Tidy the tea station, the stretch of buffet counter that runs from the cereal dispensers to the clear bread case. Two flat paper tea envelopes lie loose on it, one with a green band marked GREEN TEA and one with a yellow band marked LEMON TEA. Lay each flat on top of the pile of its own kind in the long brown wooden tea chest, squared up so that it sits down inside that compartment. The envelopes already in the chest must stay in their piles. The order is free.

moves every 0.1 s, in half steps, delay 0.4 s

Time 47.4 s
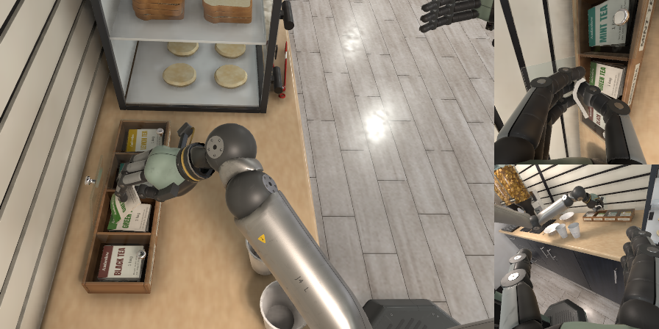C553 R608607414422517440444523580126t500425645i523574647m500574647r477574647e729620424 L457653352425565514564576489001t500509645i523502645m500491648r477498646e548636270

L491516500499502502500
L486534501
L491536500
L502528496
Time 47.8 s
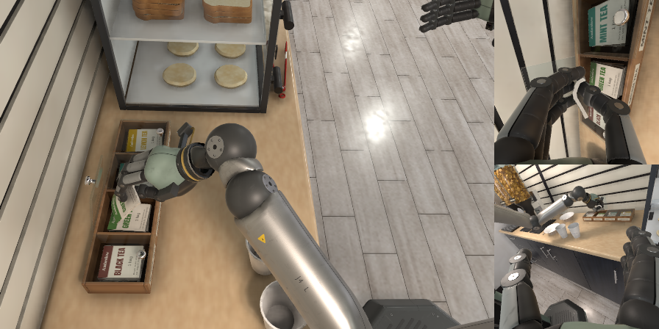C553 R608607414422517440444523580126t500425645i523574647m500574647r477574647e729620424 L457653352425565514564576489001t500509645i523502646m500491648r477498646e548636270

L512524495500502500500
L516518495m500507498
L515510497t500499499i500495501m500503499r500496501
L511506497t500507499i500485501m500495499r500488501
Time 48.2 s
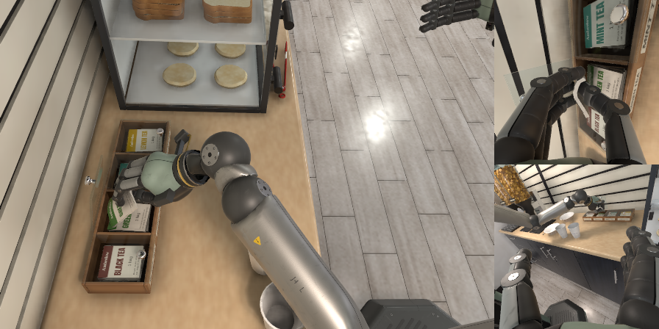C553 R608607414422517440444523580126t500425645i523574647m500574647r477574647e729620424 L455657353425564514563577488001t500509645i523502646m500491648r477498646e548635269

L506498497t500512500i500482501m500490499r500484501
L504492497t500512500i500484500m500489499r500487500
L504488497i500489500r500492500
L506490497m500497500
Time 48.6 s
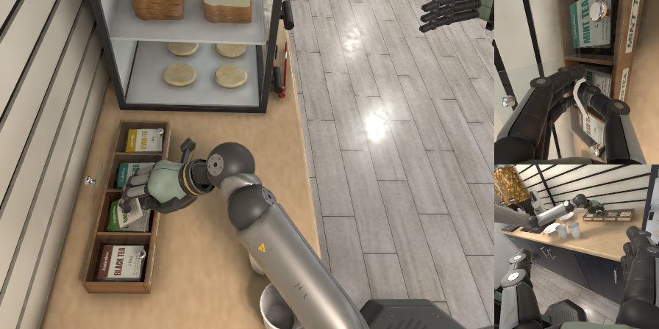C553 R608607414422517440444523580126t500425645i523574647m500574647r477574647e729620424 L457662352425564515563577487001t500509645i523502646m500491648r477497646e549636267

L512492495
L518492496
L523492495
L529492493
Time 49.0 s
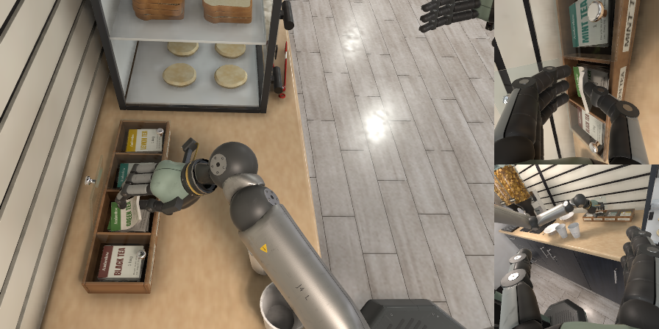C553 R608607414422517440444523580126t500425645i523574647m500574647r477574647e729620424 L458662352425564515563577487021t500520645i523483646m500481647r477482646e549636267

L532490492
L529488493
L516492495
hold
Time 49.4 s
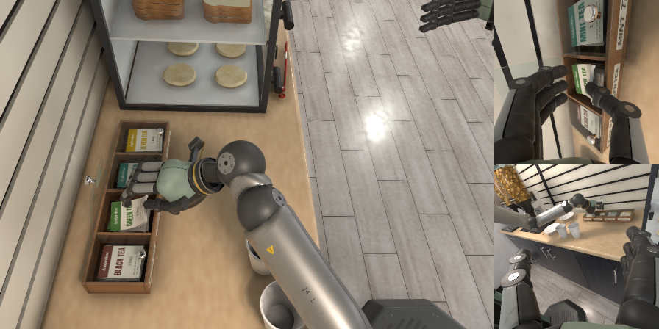C553 R608607414422517440444523580126t500425645i523574647m500574647r477574647e729620424 L461660351425564515563577487024t500522645i523480646m500480647r477480647e550637265

hold
hold
L492474498500496500500t500502500i500499500m500498500r500498500
L480448496500492500500t500503500i500497500m500497500r500497500
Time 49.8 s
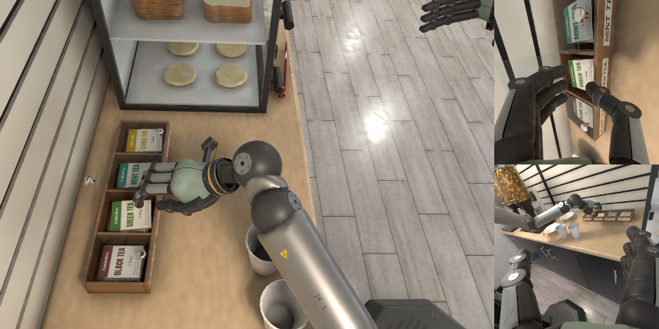C553 R608607414422517440444523580126t500425645i523574647m500574647r477574647e729620424 L467659350425564515563577487024t500522645i523480646m500480647r477480647e552638262

L466432495500490500500
L454428493500490500500
L445432493500490500500
L444446494500490500500
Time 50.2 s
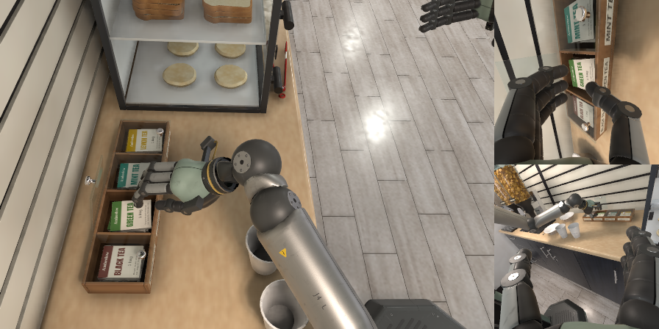C553 R608607414422517440444523580126t500425645i523574647m500574647r477574647e729620424 L466658350425564514563576487024t500522645i523480646m500480647r477480647e551638263

L444472494
L451498494
L466518495
L488524498
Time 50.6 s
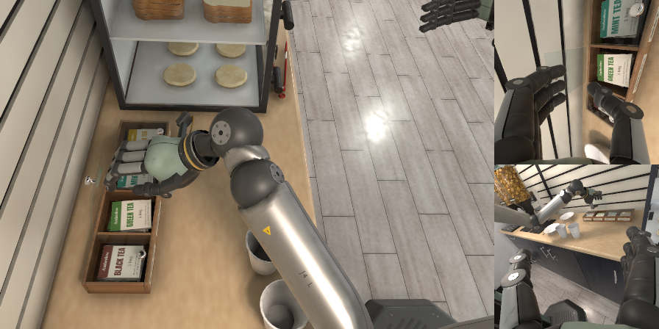C553 R608607414422517440444523580126t500425645i523574647m500574647r477574647e729620424 L456643349424565508564576492029t500524645i523477646m500477647r477477647e547634272

L511520497
L529508497
L539508499
L542512498t500502500i500499500m500499500r500498500
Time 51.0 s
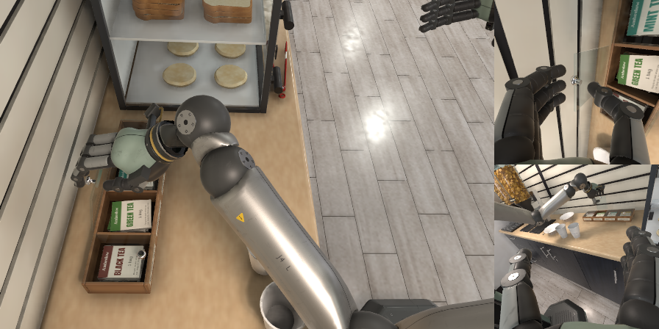C553 R608607414422517440444523580126t500425645i523574647m500574647r477574647e729620424 L446641348424565506564576494029t500525645i523477646m500477647r477477647e543630276

L539518499t500505500i500495500m500495499r500495500
L536522501500504500500t500508500i500492500m500491499r500491500
L531524501500506500500t500509500i500491500m500491500r500491500
L530528500500506500500t500507500
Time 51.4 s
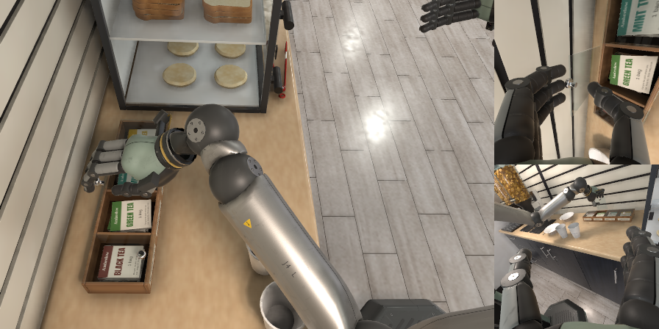C553 R608607414422517440444523580126t500425645i523574647m500574647r477574647e729620424 L449644348424564506564577494031t500525645i523477646m500476647r477477647e545632273

L527532501500506500500i500496500
L522534501500506500500
L521538500500506500500r500499500
L518538501502506501500e505500482
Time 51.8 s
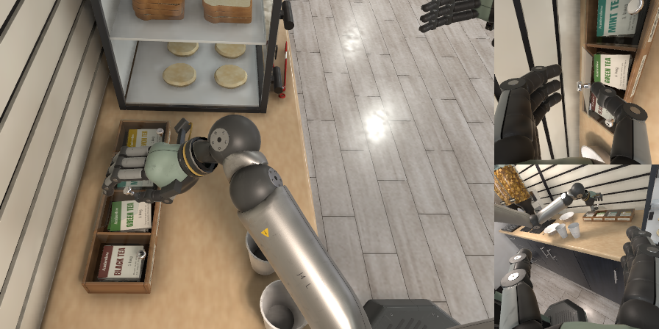C553 R608607414422517440444523580126t500425645i523574647m500574647r477574647e729620424 L458649349424564508564577492045t500531645i523470647m500469646r477470647e548635269

L514532499e500498487
L513524498e499498493
L510526499t500505501e499500497
L512528500t500509501
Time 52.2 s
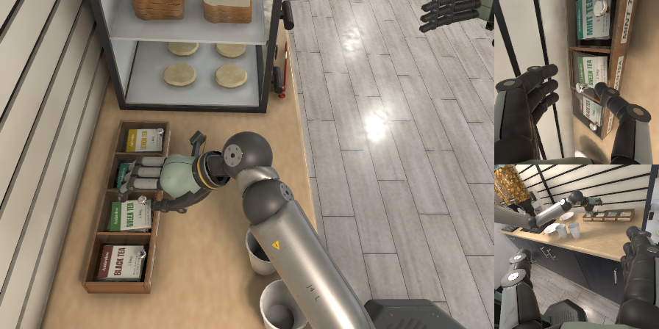C553 R608607414422517440444523580126t500425645i523574647m500574647r477574647e729620424 L463657350424564511563577489051t500535645i523466646m500466647r477467647e550637265

L522522501t500514502
L531512501t500519503
L522498498t500511502
L509494496t500501500
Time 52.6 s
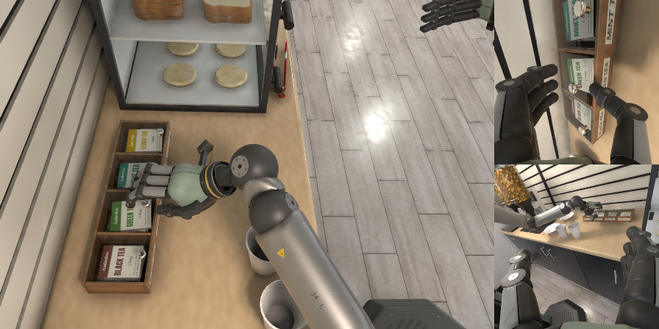C553 R608607414422517440444523580126t500425645i523574647m500574647r477574647e729620424 L465661349424563513563577490042t500526643i523466646m500466647r477466647e550636262

L504496497
Lt500497500
L504496500t500501500i500497500m500497500r500497500
L519482506t500505500i500494500m500494500r500493500
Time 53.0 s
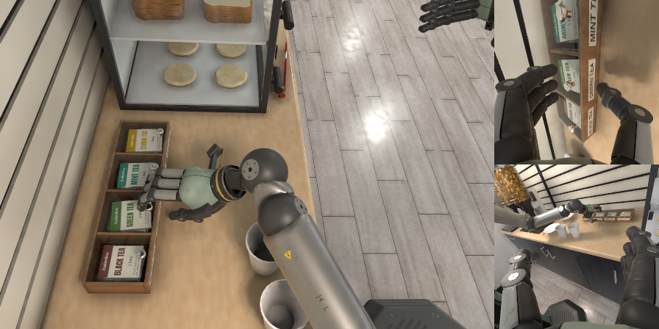C553 R608607414422517440444523580126t500425645i523574647m500574647r477574647e729620424 L470664350424564513563577489054t500538645i523466646m500466647r477466647e551637260

L538464514t500509500i500491500m500491500r500490500
L556448526t500511500i500489500m500489500r500489500
L571438537t500509500i500491500m500491500r500492500
L577436542r500495500
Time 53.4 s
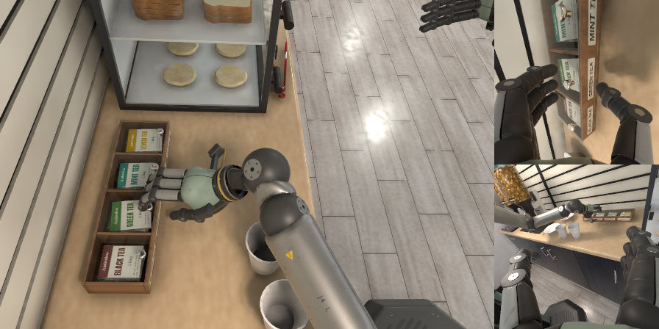C553 R608607414422517440444523580126t500425645i523574647m500574647r477574647e729620424 L470664350424564513563577489053t500537645i523466646m500466647r477466647e551637260

L577442542
L567458532
L553472520
L530486507
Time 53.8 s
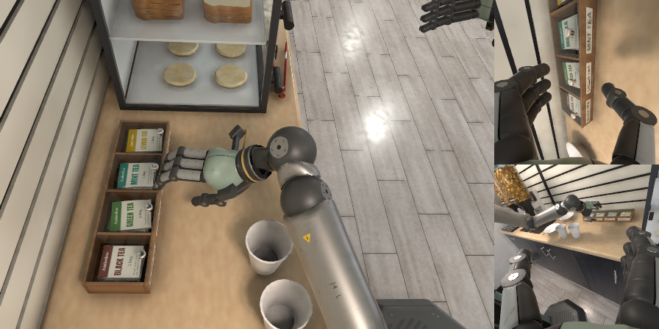C553 R608607414422517440444523580126t500425645i523574647m500574647r477574647e729620424 L479655354424564513563577489072t500545645i523456647m500456647r477455647e549636262

L512496500
hold
hold
hold
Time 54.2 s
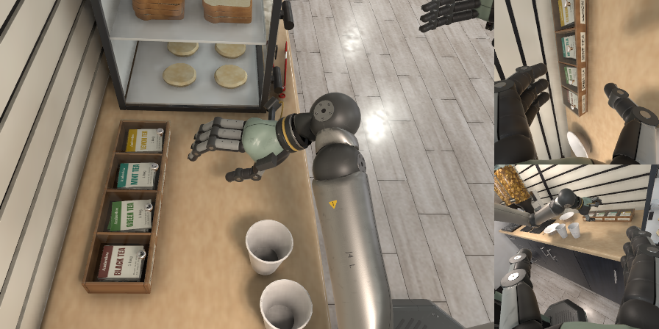C553 R608607414422517440444523580126t500425645i523574647m500574647r477574647e729620424 L496644362424564513563577489079t500549645i523452647m500452647r477452647e546633268

hold
L499498497
hold
hold
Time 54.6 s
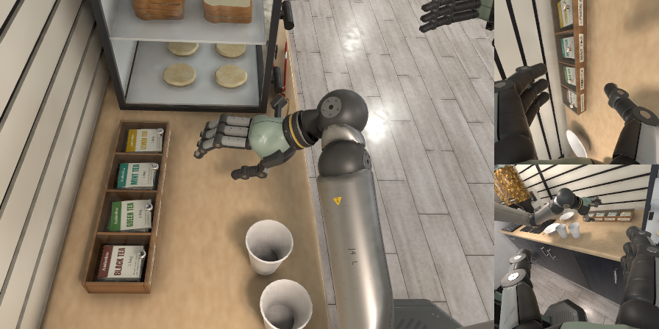C553 R608607414422517440444523580126t500425645i523574647m500574647r477574647e729620424 L497644363424564513563577489079t500549645i523452647m500452647r477452647e546633268

L501498498
hold
hold
hold
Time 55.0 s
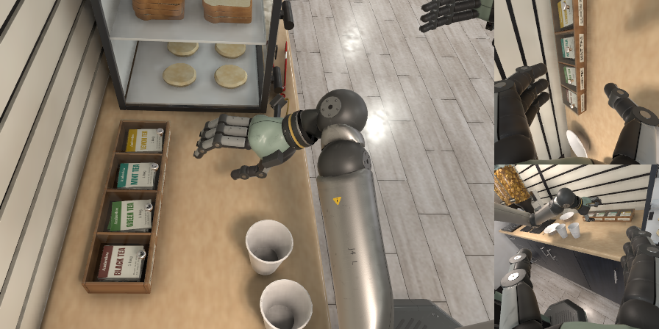C553 R608607414422517440444523580126t500425645i523574647m500574647r477574647e729620424 L497644363424564513563577489079t500549645i523452647m500452647r477452647e546633268

hold
hold
hold
hold
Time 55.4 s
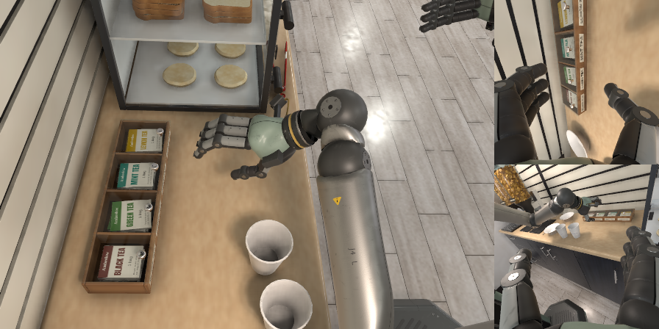C553 R608607414422517440444523580126t500425645i523574647m500574647r477574647e729620424 L497644363424564513563577489079t500549645i523452647m500452647r477452647e546633268

done
